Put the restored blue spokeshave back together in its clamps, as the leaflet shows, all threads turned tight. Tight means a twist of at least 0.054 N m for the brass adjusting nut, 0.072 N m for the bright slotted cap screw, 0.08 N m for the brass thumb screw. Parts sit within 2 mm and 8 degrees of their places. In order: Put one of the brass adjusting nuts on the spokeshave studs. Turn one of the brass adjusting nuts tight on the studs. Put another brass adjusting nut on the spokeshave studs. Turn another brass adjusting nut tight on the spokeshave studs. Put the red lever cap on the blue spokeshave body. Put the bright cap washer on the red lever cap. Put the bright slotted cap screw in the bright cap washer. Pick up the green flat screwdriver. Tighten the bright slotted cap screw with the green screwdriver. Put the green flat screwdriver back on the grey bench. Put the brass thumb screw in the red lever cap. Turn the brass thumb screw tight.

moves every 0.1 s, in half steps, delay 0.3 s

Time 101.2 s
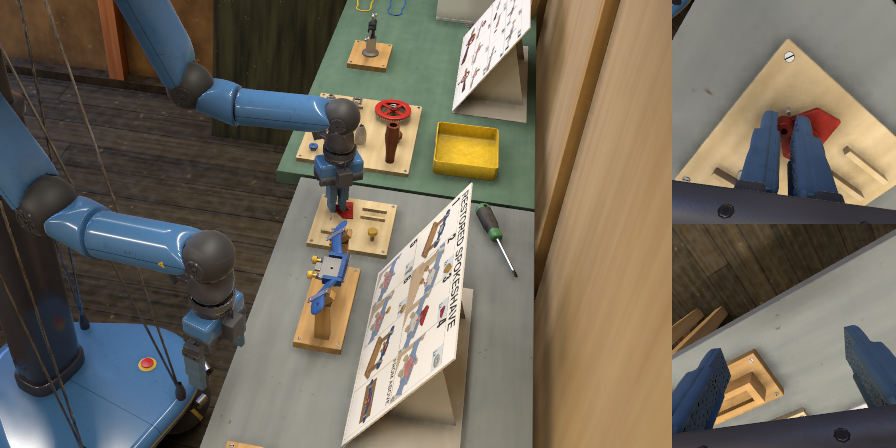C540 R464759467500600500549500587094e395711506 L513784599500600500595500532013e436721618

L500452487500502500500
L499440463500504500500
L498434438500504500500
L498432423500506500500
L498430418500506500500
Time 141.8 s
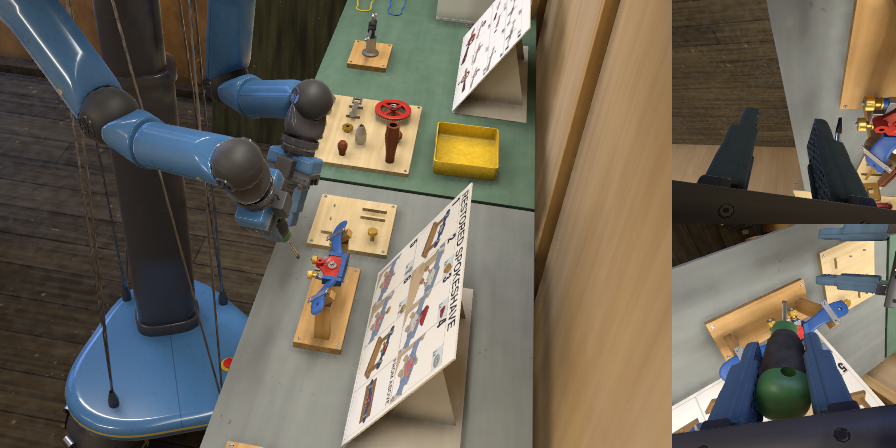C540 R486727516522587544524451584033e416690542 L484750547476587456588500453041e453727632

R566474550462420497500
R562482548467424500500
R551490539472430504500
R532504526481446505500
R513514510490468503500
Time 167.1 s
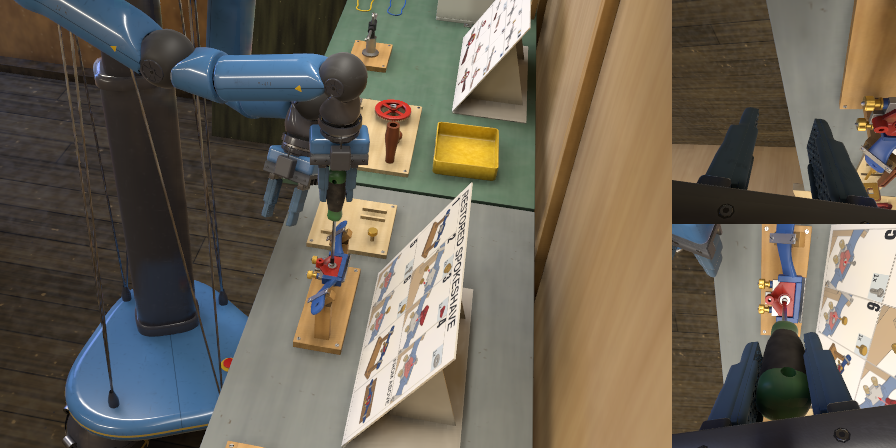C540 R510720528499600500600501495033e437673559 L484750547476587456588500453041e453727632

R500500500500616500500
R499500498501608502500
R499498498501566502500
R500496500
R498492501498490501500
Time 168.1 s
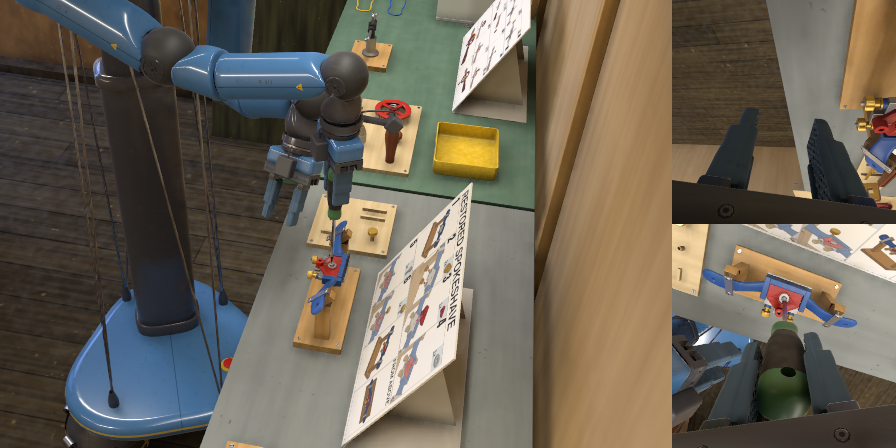C540 R510718528499600500539501408033e438672558 L484750547476587456588500453041e453727632

R500498500500386500500
R498498501500384500500
R498500501501384502500
R497500500501384502500
R497498500500384500500
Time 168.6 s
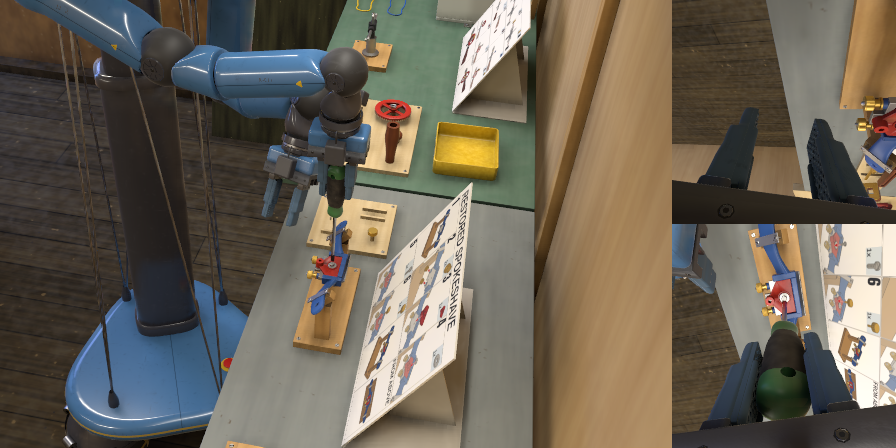C540 R510718528499600499600501492033e438672559 L484750547476587456588500453041e453727632

R499498498500384500500
R500500500500384500500
R500502500500384500500
R499502498500384500500
R499500498500392500500
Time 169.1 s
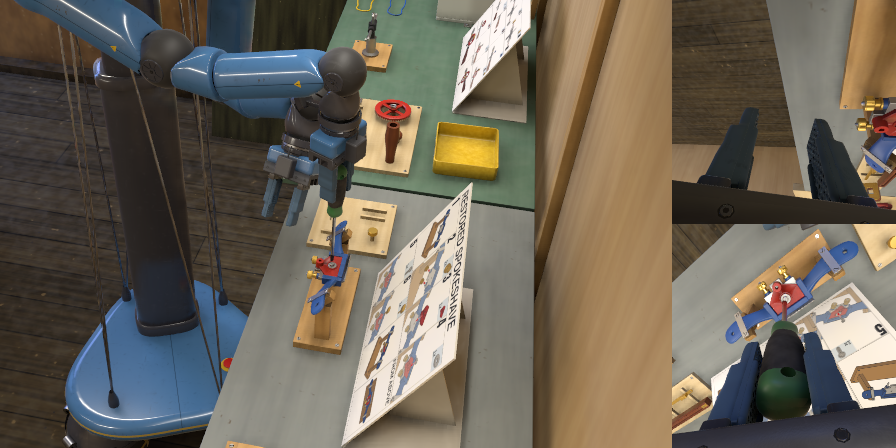C540 R510718528500600499551501586033e437673559 L484750547476587456588500453041e453727632

R498500501500434500500
hold
hold
R500498500500500500500
hold
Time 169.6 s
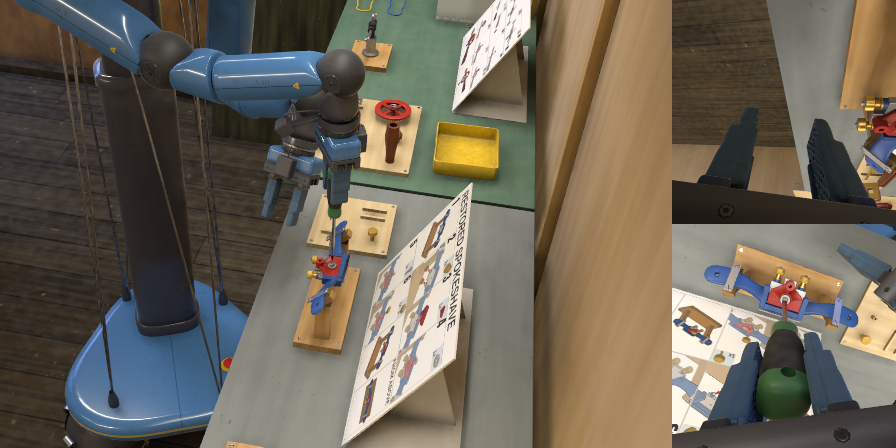C540 R510718528501600499468501595033e437674558 L484750547476587456588500453041e453727632

R500500500500498500500
R500502500500488500500
R501504502500478500500
R501506502500484500500
R500506500
R500504500500504500500
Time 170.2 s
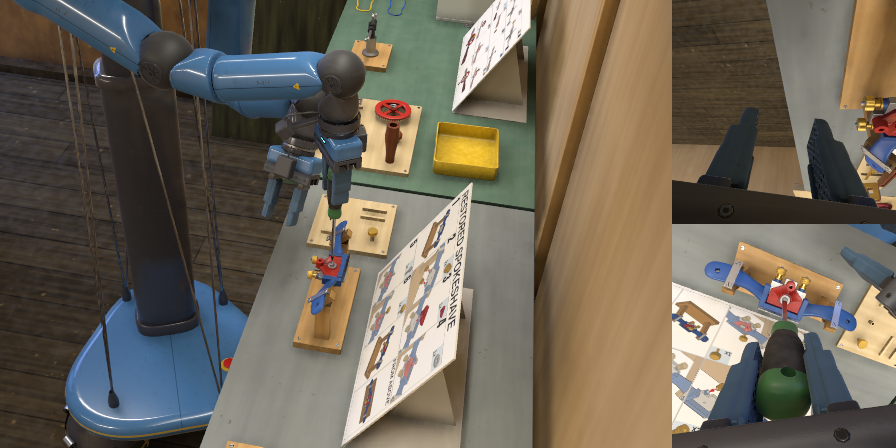C540 R510719528500600499462501592033e437674558 L484750547476587456588500453041e453727632

R500502500500518500500
R500502500500554500500
R500502500500588500500
R498502501500602500500
R500502503500606500500
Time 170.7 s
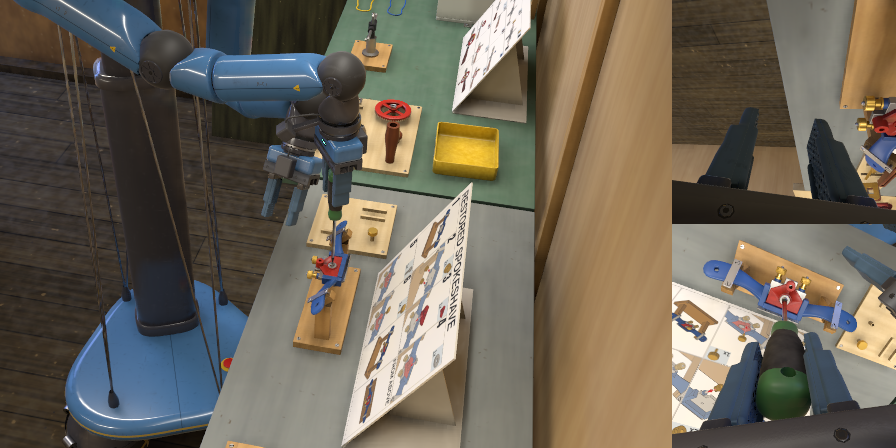C540 R510719528500600499469501595033e437673558 L484750547476587456588500453041e453727632

R501502502500606500500
R501502502500604500500
R500502500500604500500
R500502500500606500500
R500502500500606500500
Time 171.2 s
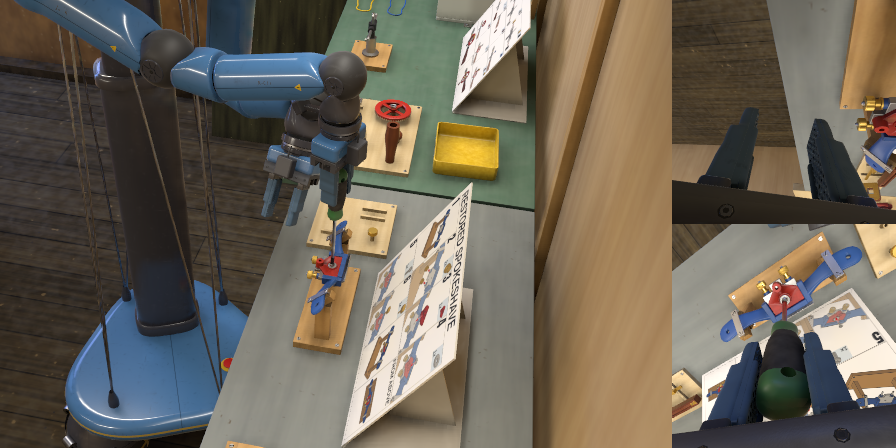C540 R510719528500600499562501578033e437673559 L484750547476587456588500453041e453727632

R500502500500606500500
R500502500500604500500
R500502500500604500500
R500502500500606500500
R502502499500606500500
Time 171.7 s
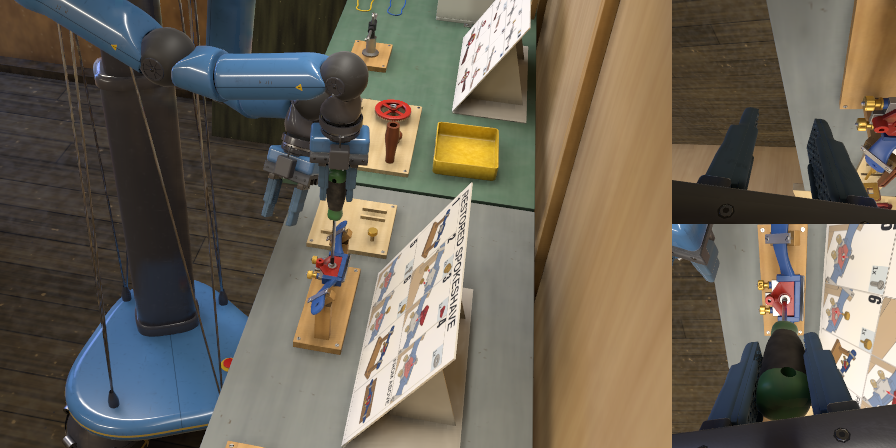C540 R510719528499600500599501488033e438672559 L484750547476587456588500453041e453727632

R502502499500606500500
R500502500500598500500
R500502500500560500500
R500500500500518500500
R500496500500488500500
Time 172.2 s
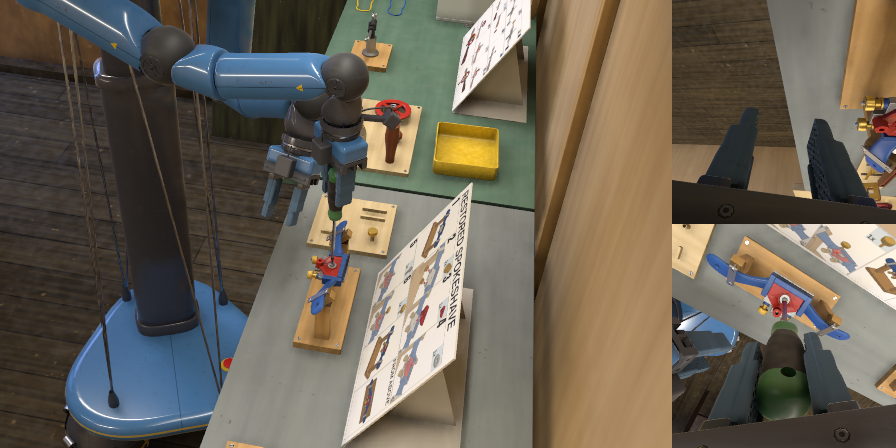C540 R510719528499600500543501410033e438671558 L484750547476587456588500453041e453727632

R500492500500468500500
R500488500500432500500
R498490501500400500500
R498494501500388500500
R498498501500386500500
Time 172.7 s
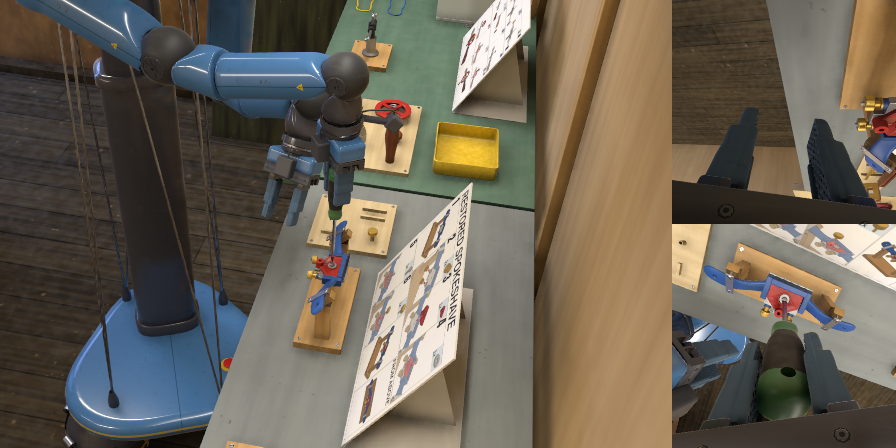C540 R510719528499600500544501410033e438671558 L484750547476587456588500453041e453727632

R498498501500384500500
R498498501500384500500
R500498500500384500500
R500500500501384502500
R497500500501384502500
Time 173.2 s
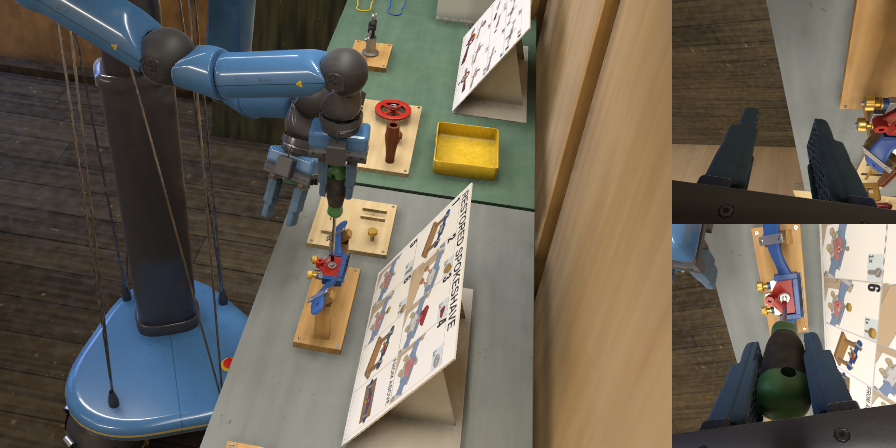C540 R510718528499600499600501498033e438672559 L484750547476587456588500453041e453727632

R497498500500386500500
R500500500500384500500
R500500500500384500500
R499500498500384500500
R499502498500392500500
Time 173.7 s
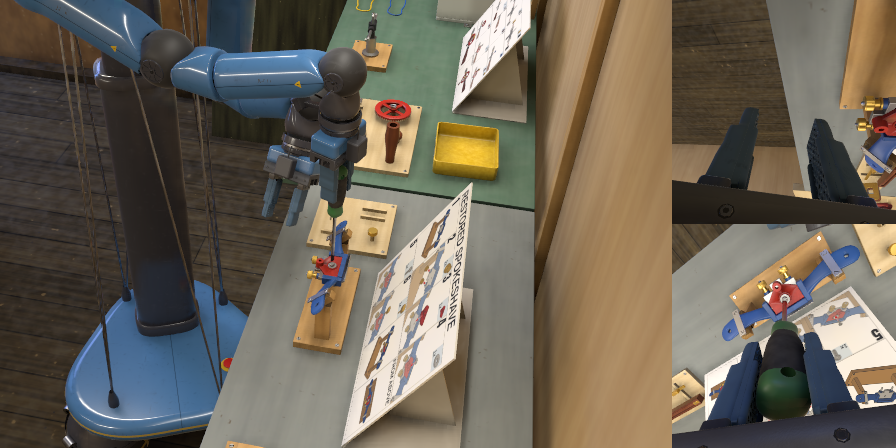C540 R510718528500600499545501589033e437673559 L484750547476587456588500453041e453727632

R500502500500434500500
hold
hold
R500498500500500500500
hold
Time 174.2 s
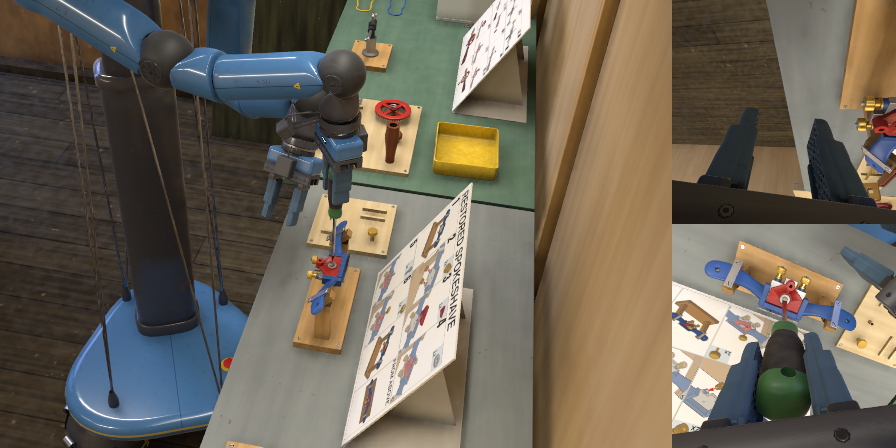C540 R510718528500600499463501593033e437673558 L484750547476587456588500453041e453727632

R498498501500502500500
R498498501500522500500
R498498501500540500500
R498502501500530500500
R498506501
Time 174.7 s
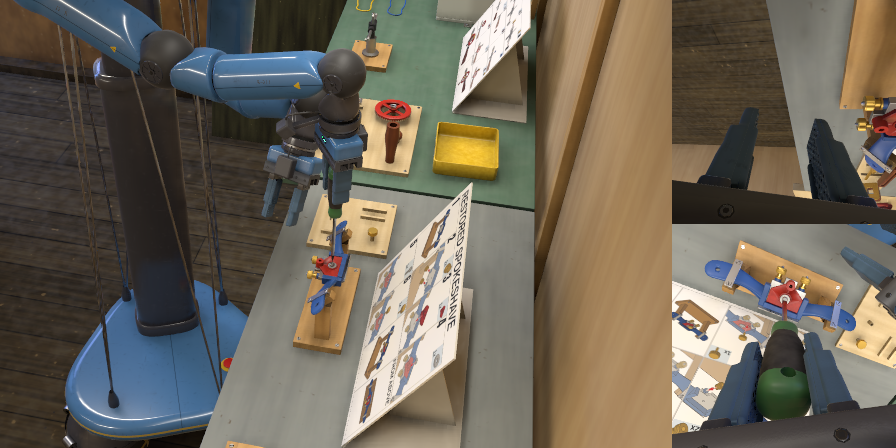C540 R510718528500600499463501593033e437673558 L484750547476587456588500453041e453727632

R500508500
R500506500
R500502500
hold
hold
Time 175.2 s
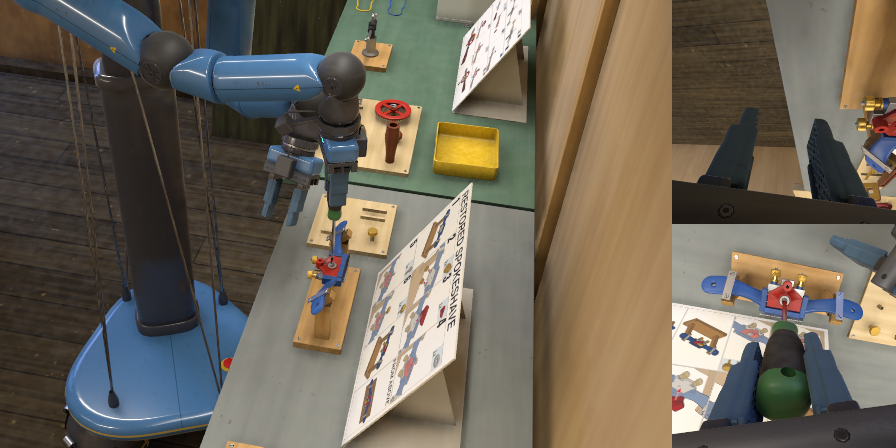C540 R510719528500600499482501598033e437674559 L484750547476587456588500453041e453727632

R500496500
R500490500
R502492499
R500500500
R500506500
R500506500
R500504500
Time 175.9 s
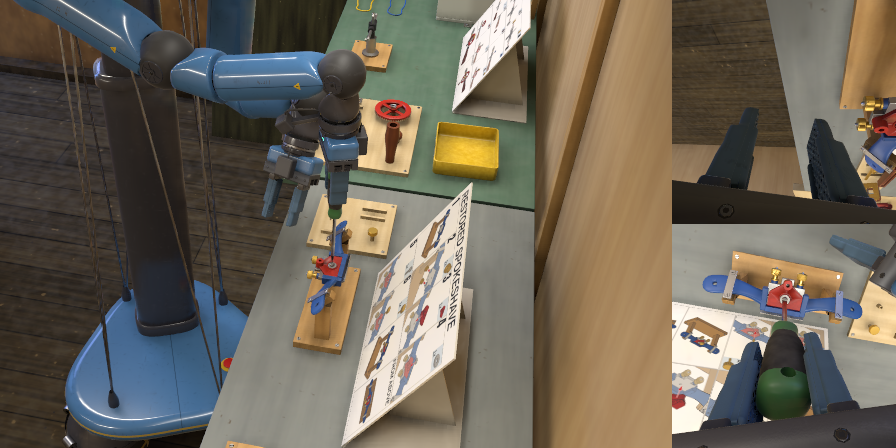C540 R510718528500600499482501598033e437673559 L484750547476587456588500453041e453727632

hold
hold
R498496501
R498490501
hold
R500500500
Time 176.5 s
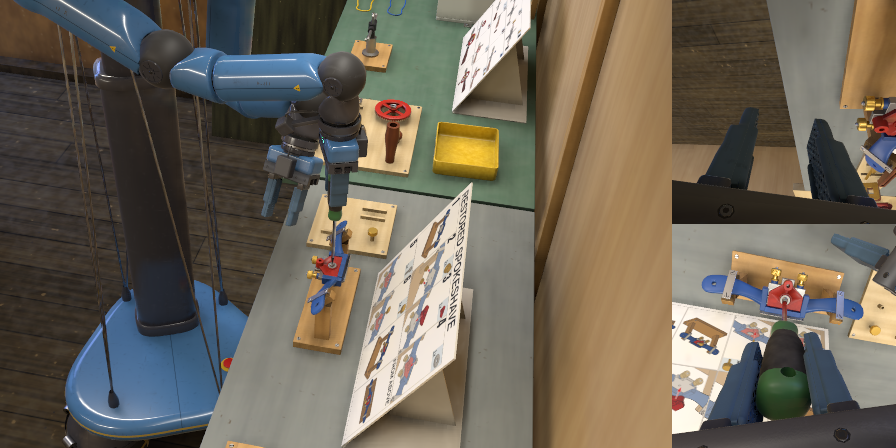C540 R510719528500600499482501598033e437673558 L484750547476587456588500453041e453727632

R498506501
R498508501
hold
hold
R502496499
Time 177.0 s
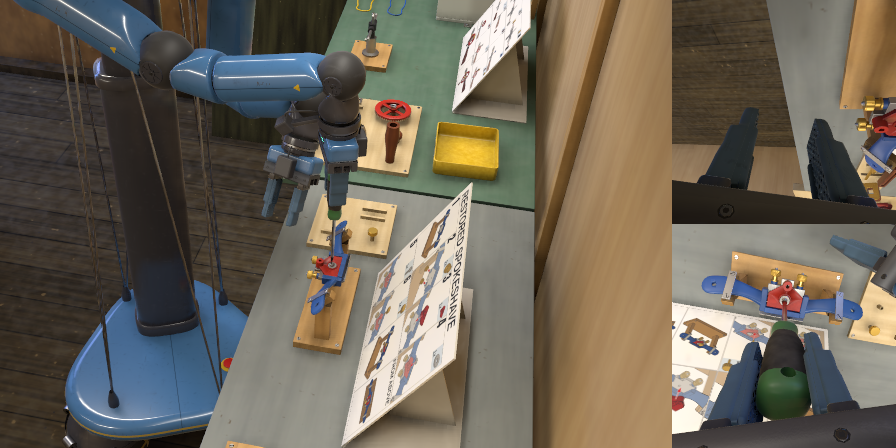C540 R510719528500600499482501598033e437674559 L484750547476587456588500453041e453727632

R502490499
R502492499
R500500500
R498506501
R498508501
hold
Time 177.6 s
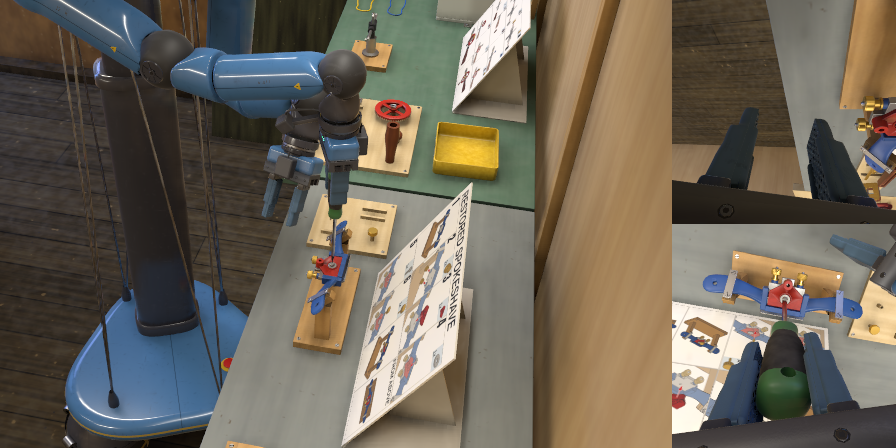C540 R510719528500600499482501598033e437673558 L485750547476587456588500453041e453727632

hold
hold
R501500502500510500500
R501500502499526498500
R500500500499560498500
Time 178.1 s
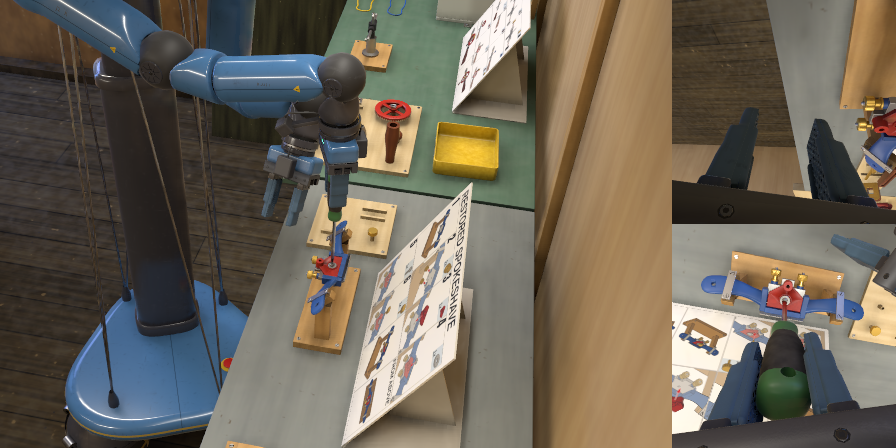C540 R510720528500600499482501598033e437674559 L484750547476587456588500453041e453727632

R500500500500594497500
R501500502502608499500
R503500500500610500500
R501500502500610500500
R501500502499610498500
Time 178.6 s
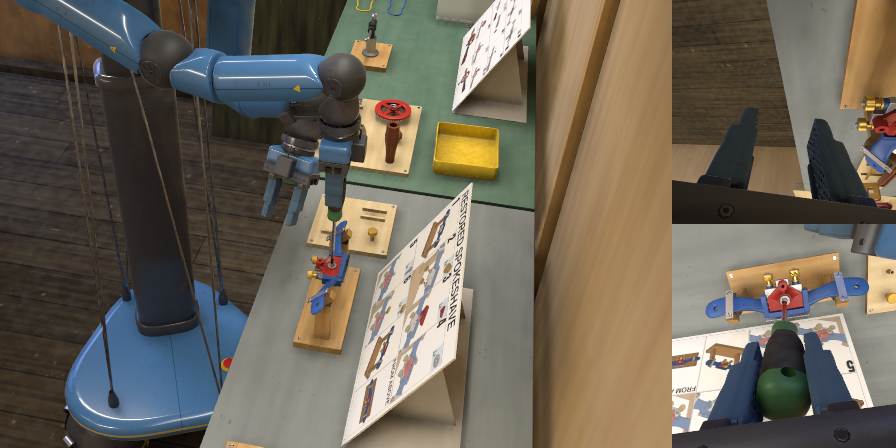C540 R510720528500600499527501596033e437674559 L484750547476587456588500453041e453727632

R501500502499610498500
R502500499502610499500
R502500499502610499500
R503500500500610500500
R503500500500610500500
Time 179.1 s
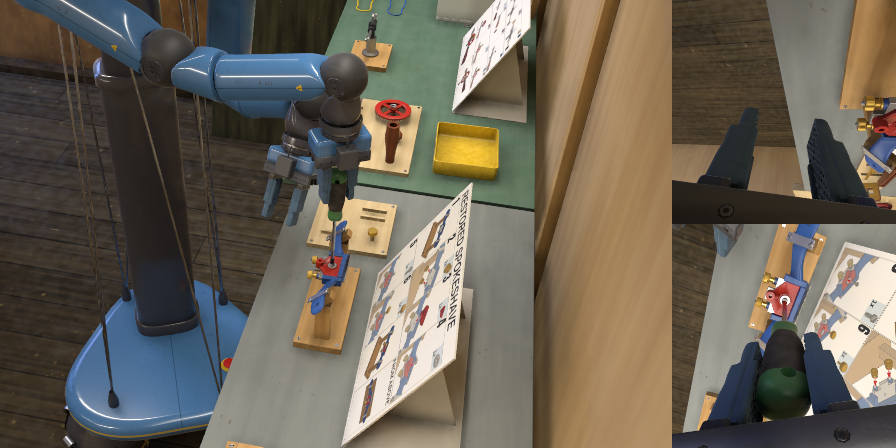C540 R510720528499600499597501523033e438673559 L484750547476587456588500453041e453727632

R500500500499608498500
R500500500499596498500
R502500499500580500500
R502500499500562500500
R500500500500546500500
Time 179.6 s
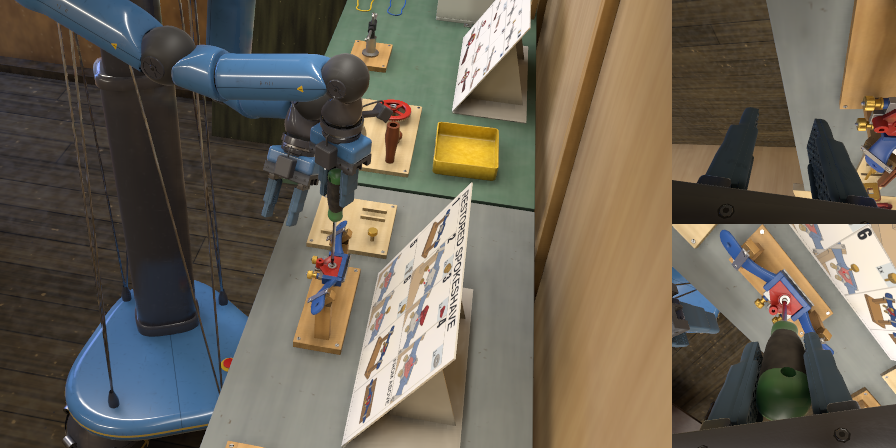C540 R510720528499600500568501427033e438672558 L484750547476587456588500453041e453727632

R500500500500526500500
hold
hold
R500500500500510500500
R500500500500518500500
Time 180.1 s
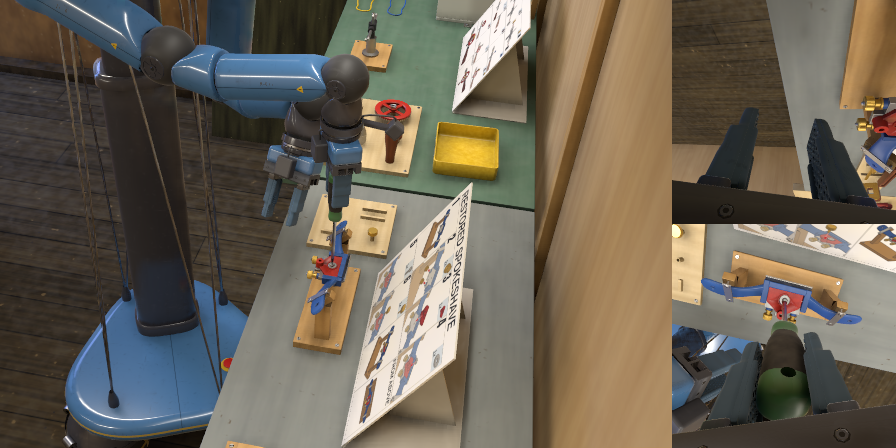C540 R511720528499600501523501403033e438671558 L484750547476587456588500453041e453727632

R500500500502518499500
R500500500502516499500
R500500500500514500500
R501500502500510500500
R500500500500506500500
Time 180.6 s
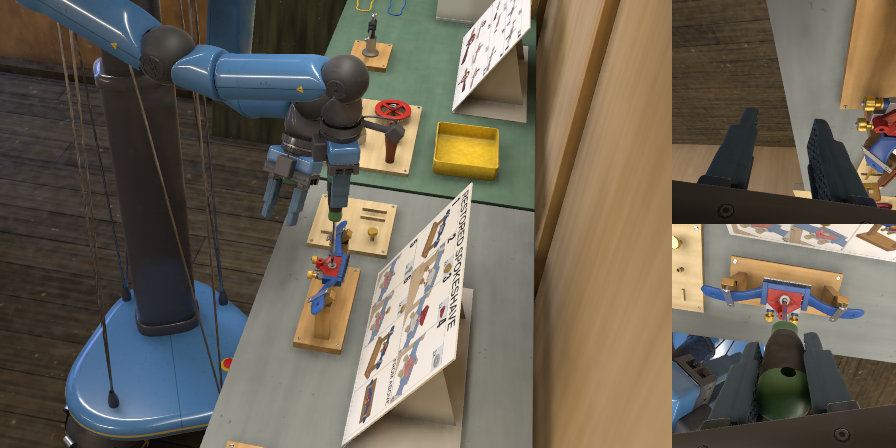C540 R511720528499600501515501401033e438671558 L484750547476587456588500453041e453727632

hold
hold
hold
hold
hold
hold
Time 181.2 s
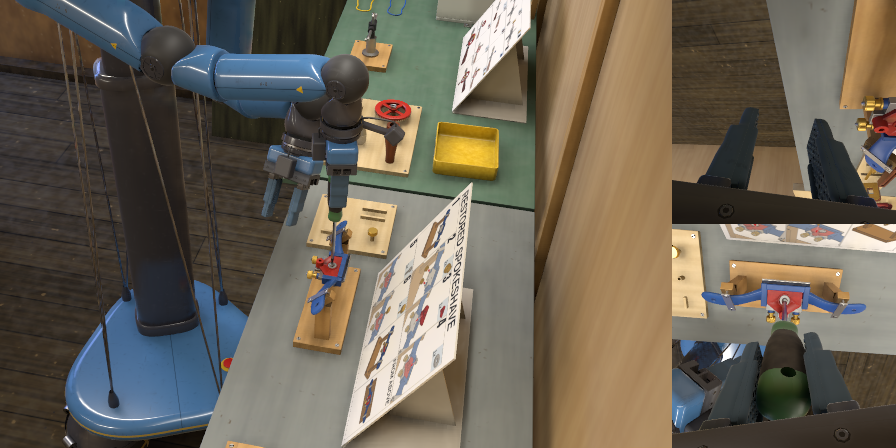C540 R511720528499600501507501400033e438671558 L484750547476587456588500453041e453727632

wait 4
R501498502500496500500
R501494502500492500500
R500492500500490500500
R500488500500490500500
R498488501
R498486501
hold
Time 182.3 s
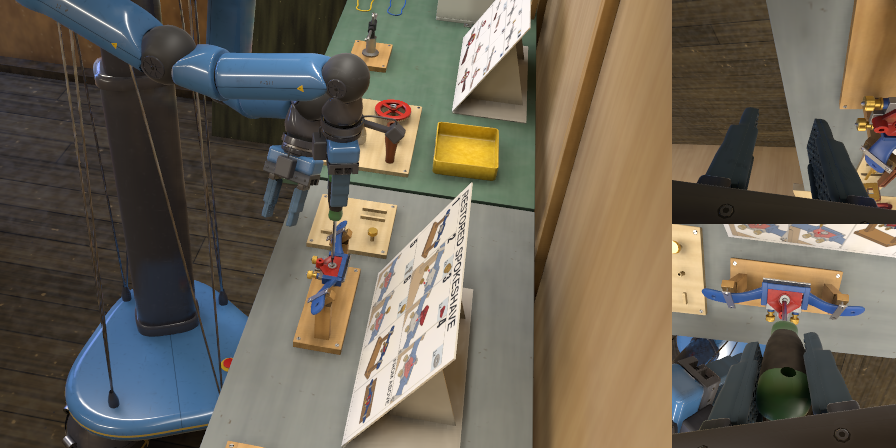C540 R511719528499600501512501401033e438671558 L484750547476587456588500453041e453727632

hold
hold
R500488500502498499500
R499478498505492496500
R489476483509482493500
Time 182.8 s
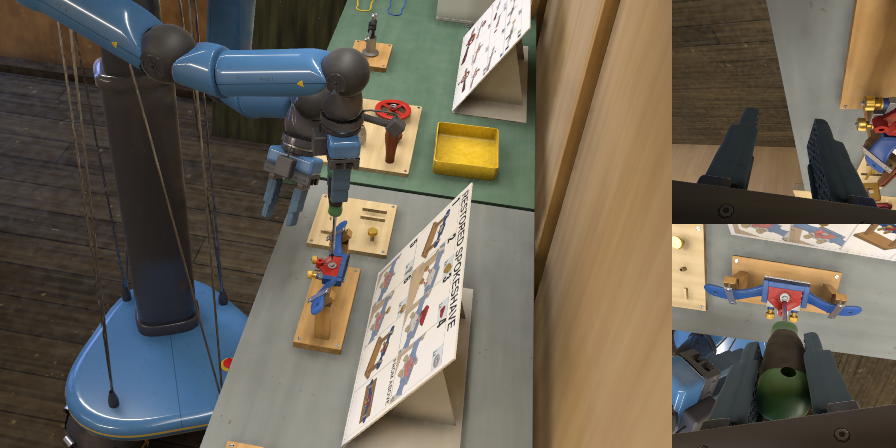C540 R511717528499600501515501401033e438670558 L484750547476587456588500453041e453727632

R475480464517470489500
R456494446524456482500
R440510435527448476500
R430534448528444471500
R424552470529444465500
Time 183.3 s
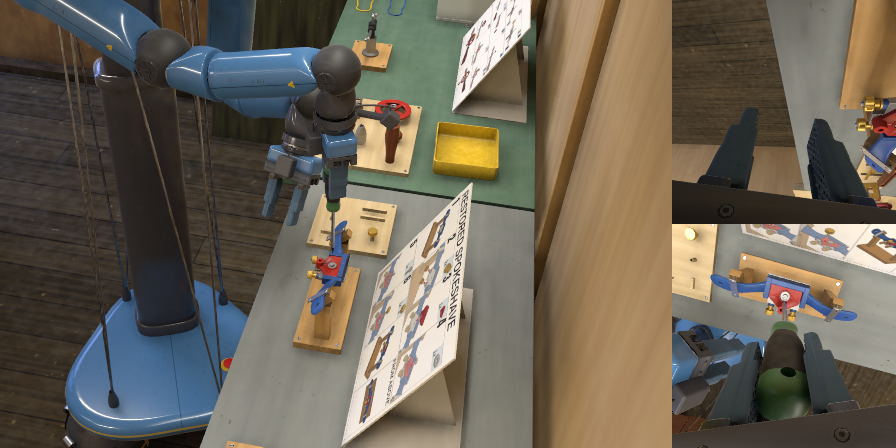C540 R509713525503600506525505403033e436671553 L485750547476587456588500453041e453727632

R424566496525446463500
R429572517522450463500
R442580532521452458500
R455584543520452454500
R472584555518456451500
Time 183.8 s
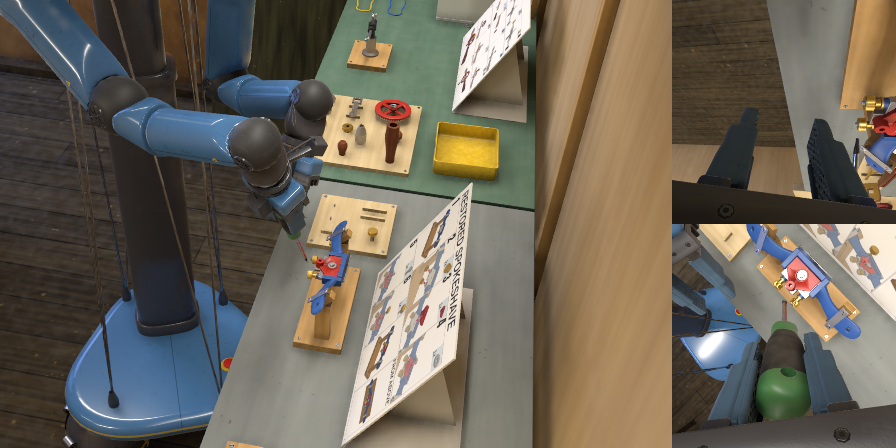C540 R489723513521590539575511435033e417688541 L484750547476587456588500453041e453727632

R488582563515460451500 L499502498
R497572561513468455500 L496508495
R500558553509476463500 L495518491500498500500
R501540537505484474500 L493530485
R500524523502490483500 L490538480
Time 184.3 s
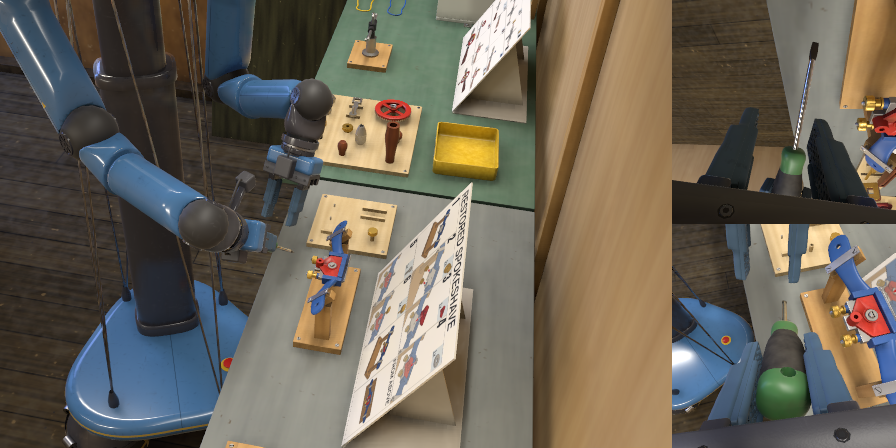C540 R478747527533568565594480473033e403704546 L484750547476587456588500453041e453727632

R500510510501496492500 L490538480
L492532483
L493524488
L493518491500500500460
L496510495500500500460
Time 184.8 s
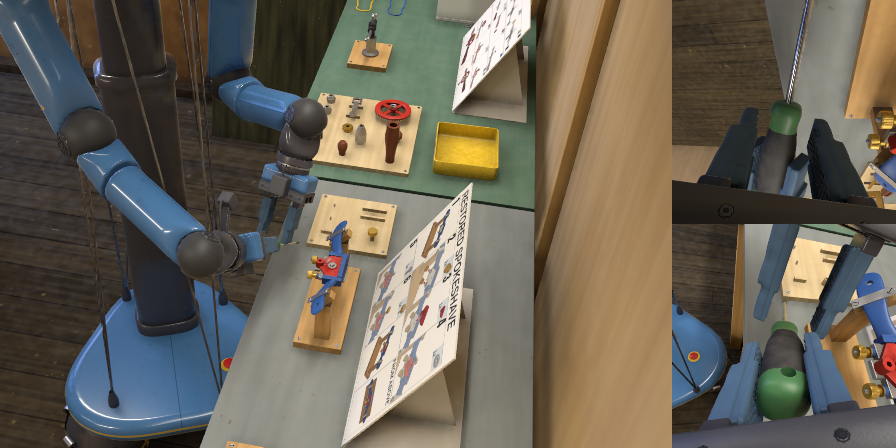C540 R479757536538557573590459485033e401707549 L482759543477587456589500454041e454727634

L499502498500500500460
hold
hold
L500500500500500500470
hold
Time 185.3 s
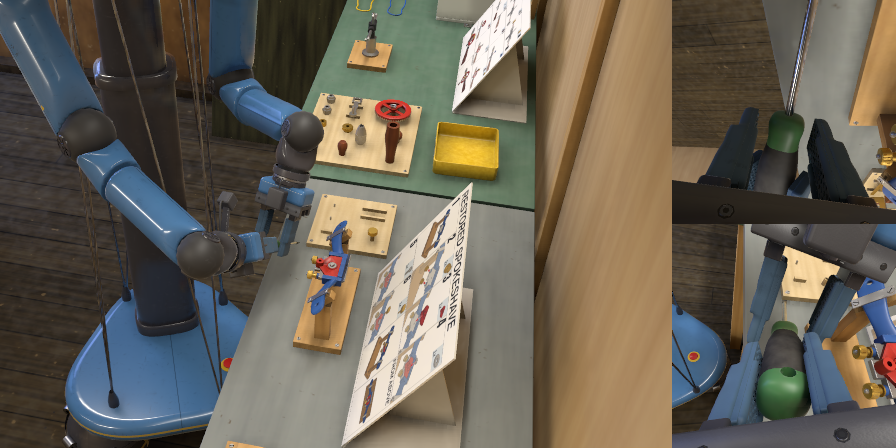C540 R479757536538557573590459485033e401707549 L481763540477587456589500454041e455727634

hold
R500498500502500499512
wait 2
R500498500500500500500
R498500501
hold
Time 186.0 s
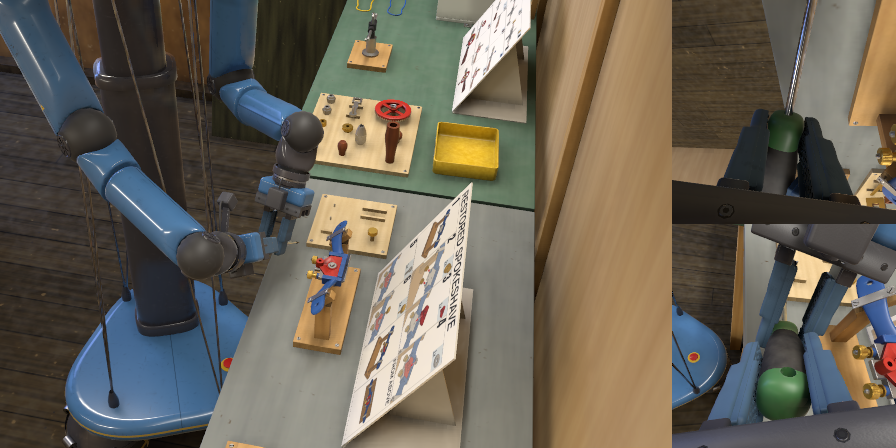C540 R479757536538556573590459485039e401707548 L481763540477587456589500454027e455727633

R498498497
R494492489
R487482477
R481470462
R478462452
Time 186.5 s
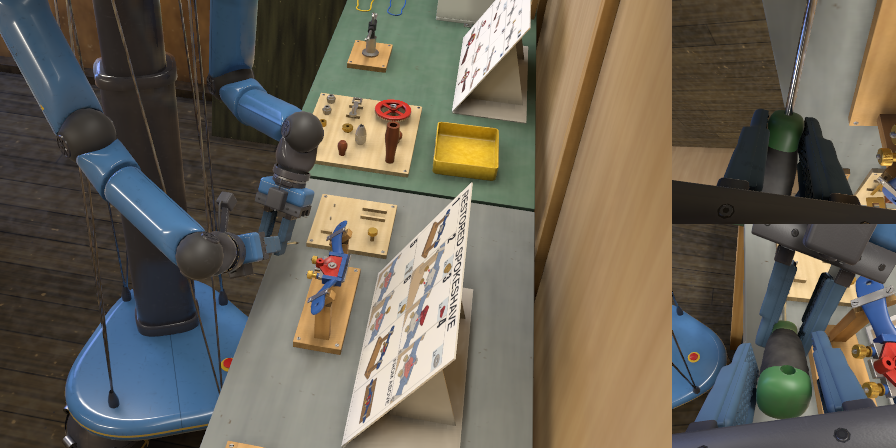C540 R478756535538556573590459485045e401707548 L481763540477587456589500454027e455727634

R476460446
R478462442 L504496505502496499500
R483464442 L511492514506492498500
R489472453 L523484530514484495500
R493482468 L540474548521474491500
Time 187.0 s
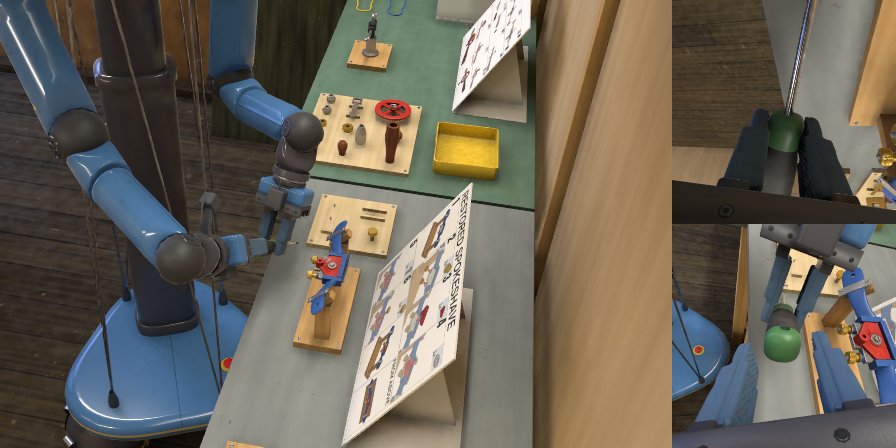C540 R472747523538556573590459484045e400703542 L481763540477587456589500454027e455727634

R497490482 L554466567526464488500
L565458581529454482500
L576456588531448478500
L583460588530446474500
L591470579528444474500
